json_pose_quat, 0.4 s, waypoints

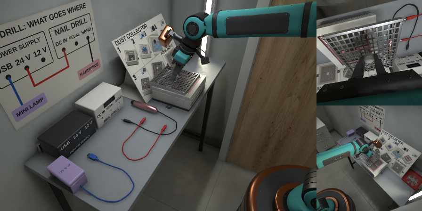R 683 -215 140, 33 -5 -94, 24 97 3, 28. Camera 564 585 621, 18 -76 -63, -97 -23 -1
{"arm": {"position": [0.683, -0.215, 0.140], "rotation": [0.170, 0.119, 0.978, -0.005], "gripper": 0.028}}

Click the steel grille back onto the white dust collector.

{"arm": {"position": [0.668, -0.275, 0.119], "rotation": [0.169, 0.120, 0.978, -0.009], "gripper": 0.018}}
